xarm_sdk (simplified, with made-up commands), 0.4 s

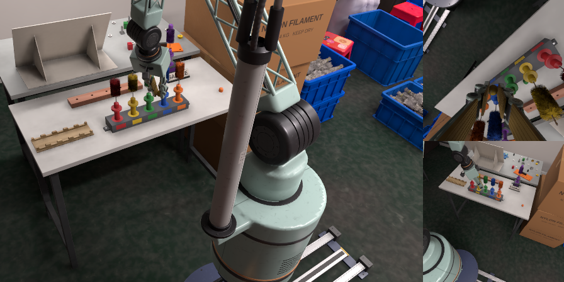R 678 -16 948, 23 -31 -92, 78 62 -2, 21. Base. Camera -435 635 1858, 56 -49 -67, -57 -81 11
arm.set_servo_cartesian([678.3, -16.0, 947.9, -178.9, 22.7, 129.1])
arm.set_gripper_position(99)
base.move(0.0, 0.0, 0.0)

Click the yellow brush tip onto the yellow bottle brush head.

arm.set_servo_cartesian([695.1, 3.9, 1017.3, -180.4, 22.7, 116.7])
arm.set_gripper_position(0)
base.move(0.0, -0.1, 0.0)
